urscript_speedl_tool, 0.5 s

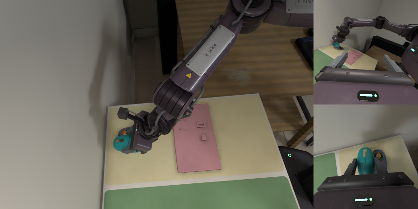R -135 697 312, -57 82 6, 10 -1 99, 52. L 310 509 65, -43 7 90, 88 -20 44, 110. Camera 767, -5 84 54, 100 6 0

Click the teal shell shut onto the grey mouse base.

speedl(in_tool([-0.022, 0.092, 0.031, -0.01, -0.02, 0.02]), a=5) # right
rq_move(156) # right
speedl(in_tool([0.000, 0.001, 0.002, 0.00, 0.00, 0.00]), a=5) # left
rq_move(0) # left
